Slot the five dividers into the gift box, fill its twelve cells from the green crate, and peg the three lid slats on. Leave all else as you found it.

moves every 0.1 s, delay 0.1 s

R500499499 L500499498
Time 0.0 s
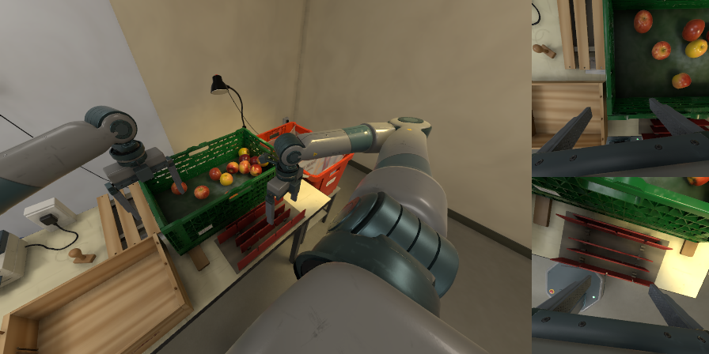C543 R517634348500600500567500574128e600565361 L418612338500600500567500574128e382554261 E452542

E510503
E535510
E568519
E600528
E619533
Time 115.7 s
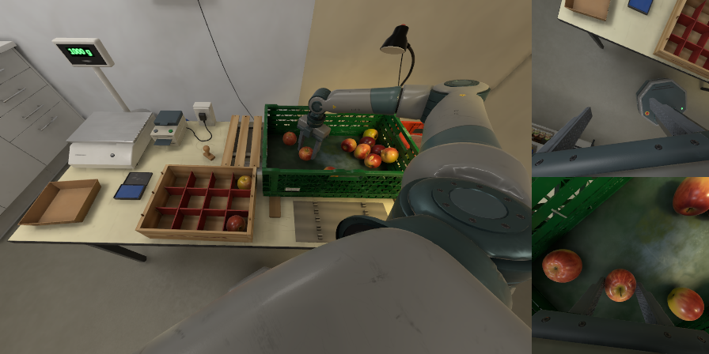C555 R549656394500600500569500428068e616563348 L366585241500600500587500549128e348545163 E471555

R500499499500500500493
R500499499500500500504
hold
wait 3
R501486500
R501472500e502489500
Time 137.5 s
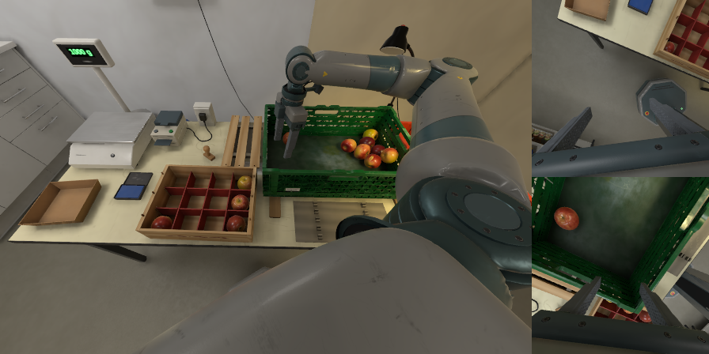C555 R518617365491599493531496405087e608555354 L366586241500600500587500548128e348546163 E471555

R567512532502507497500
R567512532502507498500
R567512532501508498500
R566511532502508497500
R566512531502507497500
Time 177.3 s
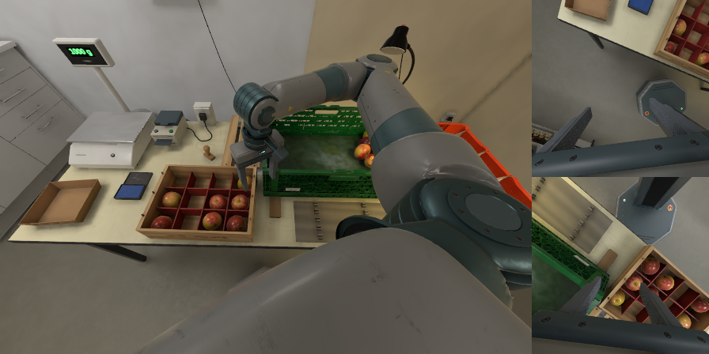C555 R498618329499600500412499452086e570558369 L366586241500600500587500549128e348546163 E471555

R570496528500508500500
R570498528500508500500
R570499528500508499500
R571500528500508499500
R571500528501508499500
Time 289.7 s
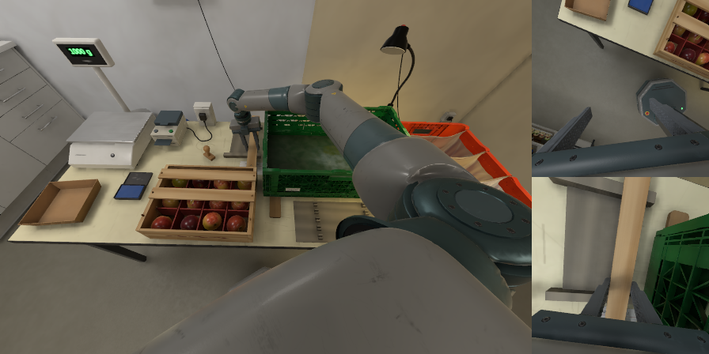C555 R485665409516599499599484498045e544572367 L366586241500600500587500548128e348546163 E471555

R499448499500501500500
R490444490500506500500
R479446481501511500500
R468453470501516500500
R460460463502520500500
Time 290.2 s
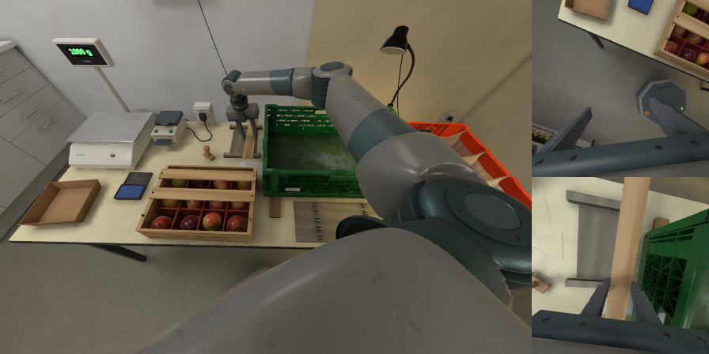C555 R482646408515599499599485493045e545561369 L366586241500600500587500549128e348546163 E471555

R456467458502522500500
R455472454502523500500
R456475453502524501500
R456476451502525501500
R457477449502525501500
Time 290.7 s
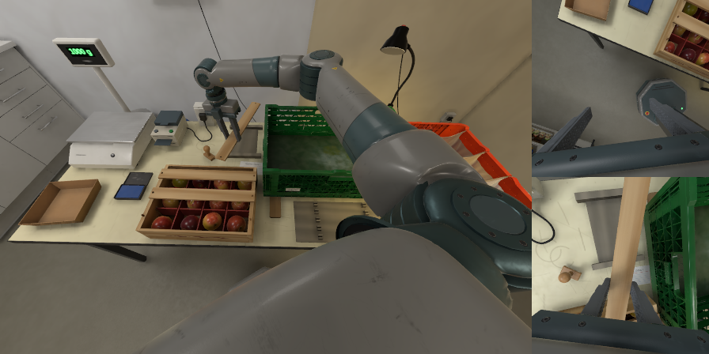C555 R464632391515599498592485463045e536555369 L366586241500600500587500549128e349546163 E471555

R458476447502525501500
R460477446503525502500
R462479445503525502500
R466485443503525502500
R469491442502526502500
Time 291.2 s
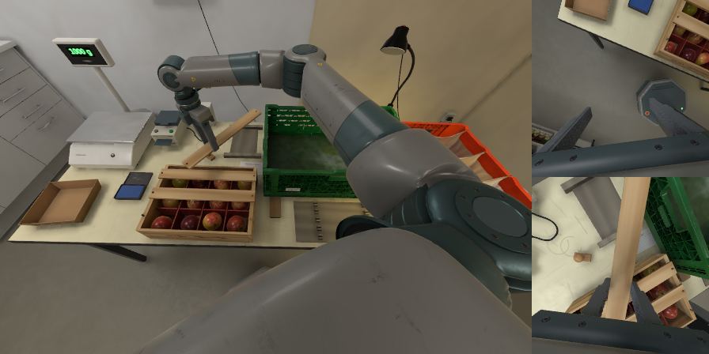C555 R447623370512599497573489433045e524552366 L366586241500600500587500549128e349546163 E471555

R472494441502526503500
R473496440502526503500
R475496438502525503500e473498490
R477497436502525503500
R479500436502524503500
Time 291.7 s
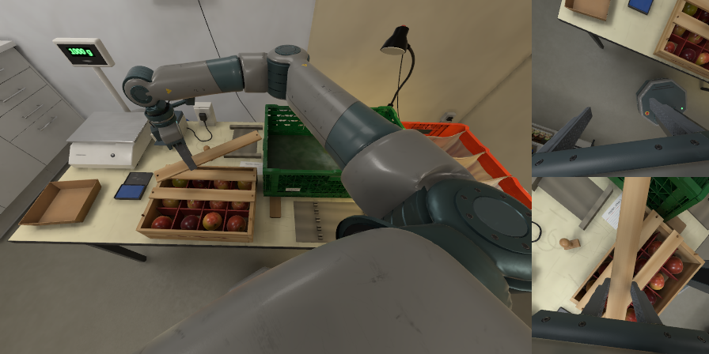C555 R435621346508600497545494411045e513551363 L366586241500600500587500548128e349546163 E471555

R482506438502524503500
R485520441502523503500
R487533443502521503500
R489540449502520502500
R491540455501518502500
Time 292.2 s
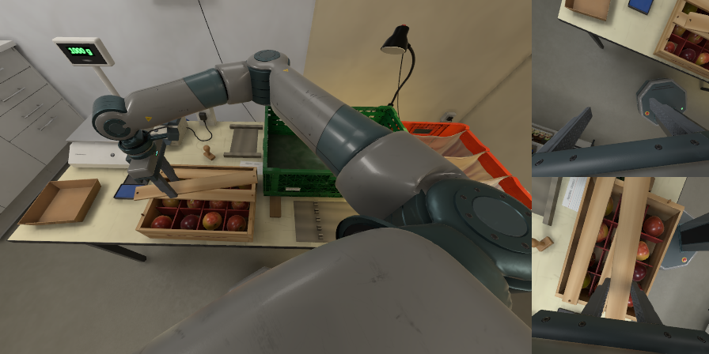C555 R427625322503600499513498401045e502553358 L366585241500600500587500548128e349546164 E471555

R494533468501512502500
R497525480
R499515490
hold
hold
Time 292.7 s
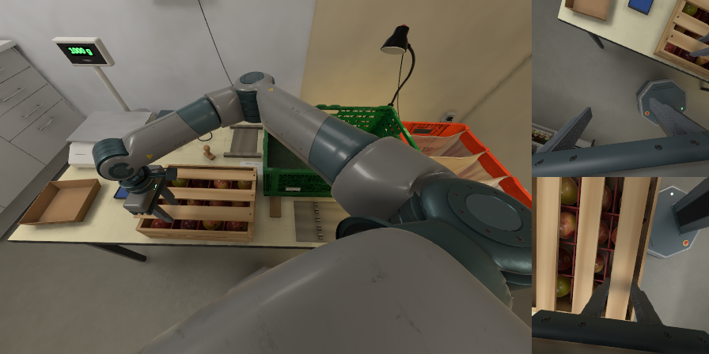C555 R424638309501600500497500400045e496562353 L367585241500600500587500549128e349546164 E471555

hold
hold
R501500500497500500500
R501501500494500500500
R500503500491500501500
R500504500489500501500
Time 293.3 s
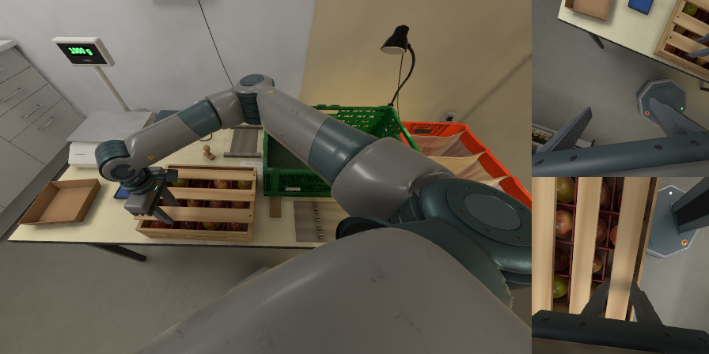C554 R424639309501600497497497400045e496563354 L367585241500600500587500548128e349546164 E471555

R500503499490500501500
R500502499492500501500
hold
hold
hold
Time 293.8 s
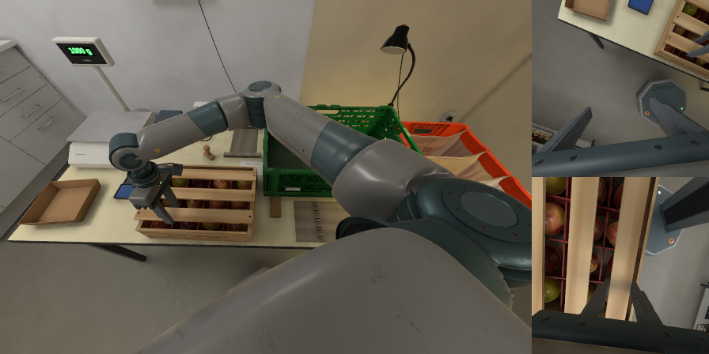C555 R423641309500599485497485401045e500568355 L366585241500600500587500548128e349546163 E471555

hold
R501502500
R501506500
R501509499
R501510499
R501510499
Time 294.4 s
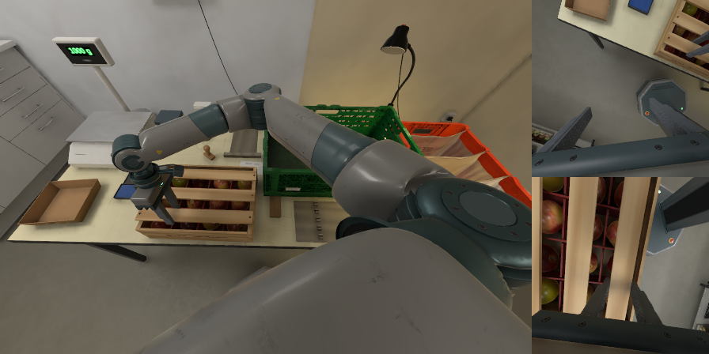C555 R423643309500599485497485401045e500569355 L366585241500600500587500549128e349546164 E471555

R501510499500500500500
R501507499
hold
hold
hold
R501503499500500500510
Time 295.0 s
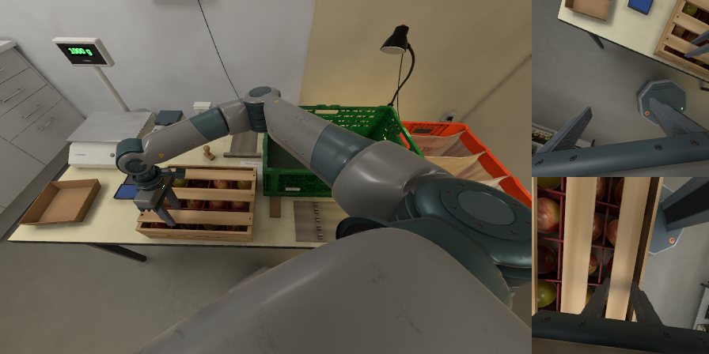C555 R423646309500599484497484401045e500571355 L366585241500600500587500548128e348546164 E471555

hold
hold
R501499500501500500500
hold
hold
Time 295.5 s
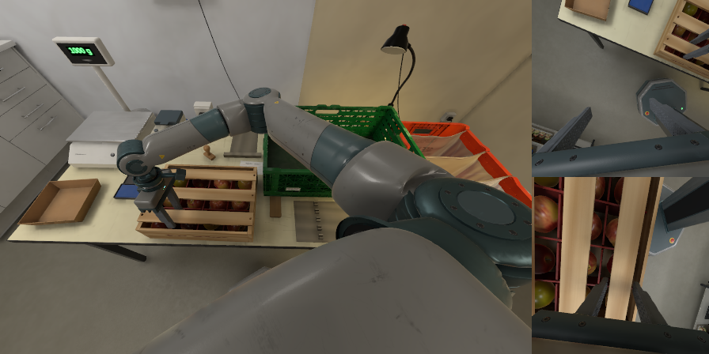C555 R423647309500599484497484401055e500571354 L366585241500600500587500549128e349546164 E471555

hold
hold
R501489500
R501477499
R501459499
R502446499
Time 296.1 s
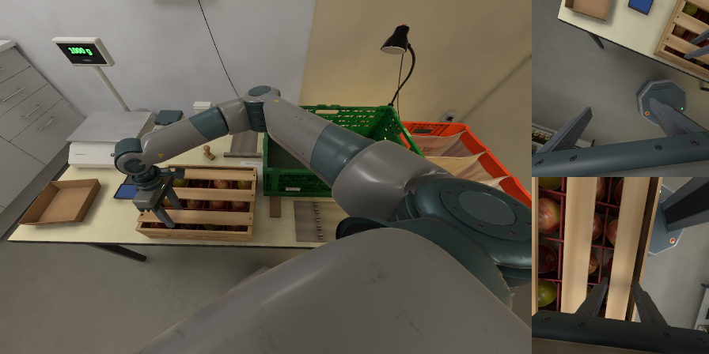C555 R423644309500599485497485401055e500569355 L366585241500600500587500548128e349546164 E471555

R502437500
R502435499
R502439499
R501446499
R501459499
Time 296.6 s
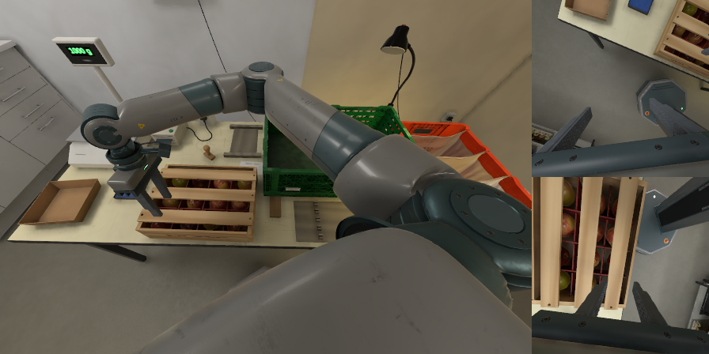C555 R423621309500599485497485401055e500556357 L366585241500600500587500548128e349546164 E471555

R501471500
R502484500
hold
hold
hold
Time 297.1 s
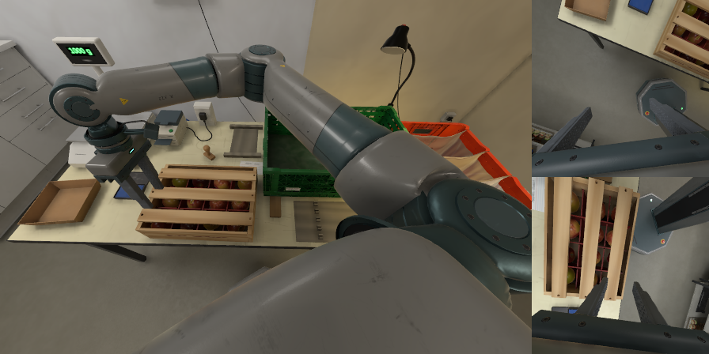C555 R423609309500599485497485401055e499549357 L366585241500600500587500548128e349546164 E471555

R501499499
hold
hold
hold
hold
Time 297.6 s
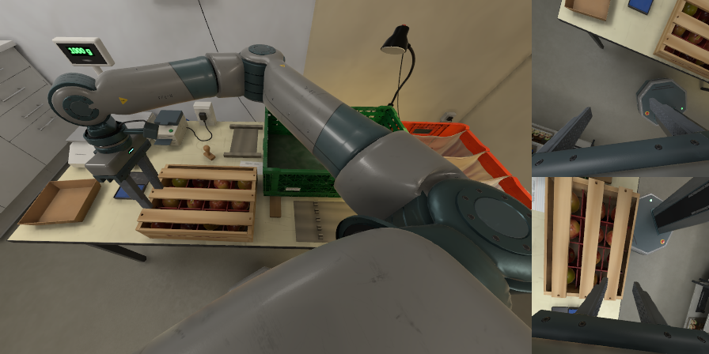C555 R423609309500599485497485401055e499549356 L366585241500600500587500548128e349546164 E471555

hold
hold
hold
hold
hold
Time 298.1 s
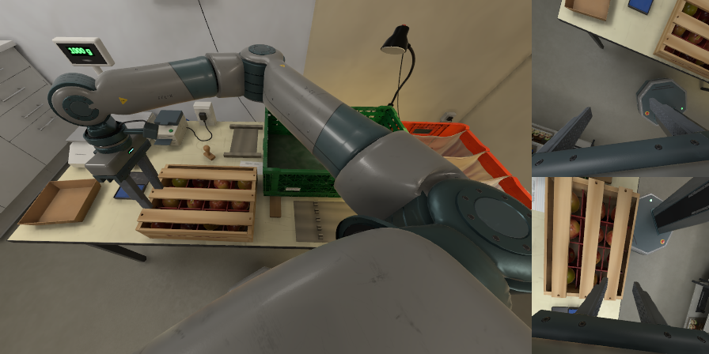C555 R423609309500599485497485401055e499549356 L366585241500600500587500548128e349546164 E471555

done
